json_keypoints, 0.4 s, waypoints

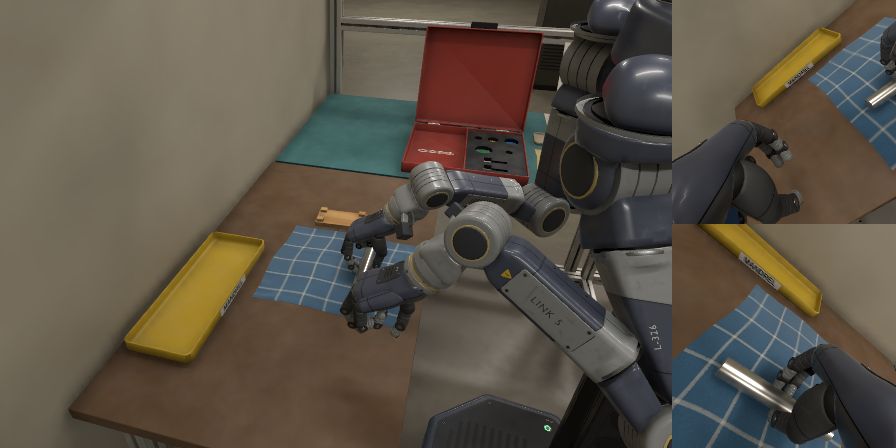R 431 40 872, 0 0 -100, 100 8 0, 19, tips 15 29 124, 25 62 126, 6 63 125, -10 42 56, -22 41 51. L 330 277 971, 0 0 -100, -100 -8 0, 35, tips 15 -22 124, 24 -72 125, 7 -72 125, -10 -40 66, -21 -39 60. Base. Camera 207 768 1508, 30 -76 -57, -93 -37 0
{"right": {"points": [430.9, 40.4, 992.4, 411.8, 38.5, 872.3, 450.5, 41.8, 872.4], "thumb": [15.0, 28.8, 124.3], "index": [24.7, 62.4, 125.6], "middle": [5.6, 63.0, 125.0], "ring": [-9.9, 42.1, 56.1], "little": [-21.6, 41.4, 50.7]}, "left": {"points": [330.4, 276.7, 1090.8, 302.8, 274.5, 970.9, 357.5, 279.1, 970.8], "thumb": [15.0, -21.9, 124.3], "index": [23.8, -71.7, 125.2], "middle": [6.8, -72.0, 125.3], "ring": [-10.0, -39.7, 66.1], "little": [-21.0, -38.9, 59.7]}, "base": [0.0, 0.0, 0.000]}

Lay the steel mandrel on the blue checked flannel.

{"right": {"points": [430.9, 40.3, 990.7, 419.3, 39.3, 870.7, 443.1, 41.3, 870.7], "thumb": [18.3, 56.9, 113.5], "index": [20.7, 45.4, 119.6], "middle": [5.2, 50.1, 119.0], "ring": [-9.9, 43.1, 55.1], "little": [-21.3, 41.4, 50.7]}, "left": {"points": [330.0, 276.9, 1090.9, 302.5, 274.7, 971.0, 357.0, 279.3, 970.9], "thumb": [15.3, -22.1, 124.3], "index": [23.8, -71.4, 125.7], "middle": [6.8, -71.9, 125.4], "ring": [-10.1, -39.8, 65.8], "little": [-21.3, -38.7, 60.2]}, "base": [-0.2, 0.0, 0.000]}
